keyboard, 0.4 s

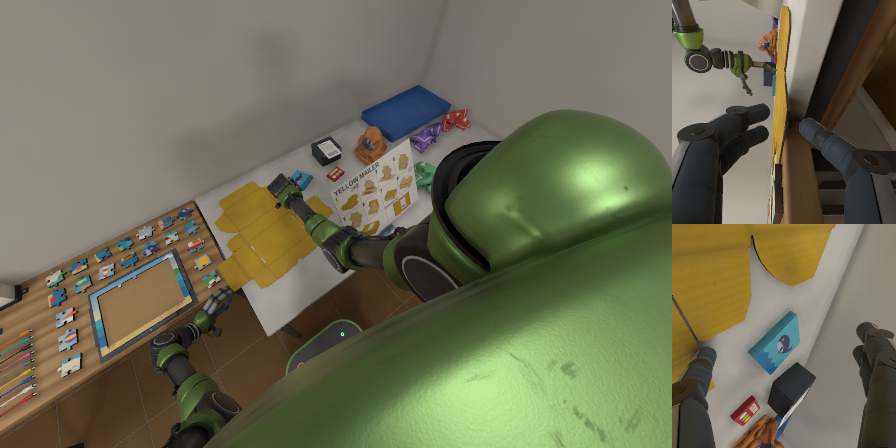R -201 814 655, -23 62 75, -60 -70 39, 126, tips 0 -74 146, 12 74 147, -12 73 147. L -404 876 205, 53 7 85, -3 100 -6, 27, tips 0 23 146, 12 -21 146, -12 -21 146. Base. Camera 882, 0 86 50, 100 0 0

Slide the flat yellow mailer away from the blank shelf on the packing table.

L> d9 f1 w14
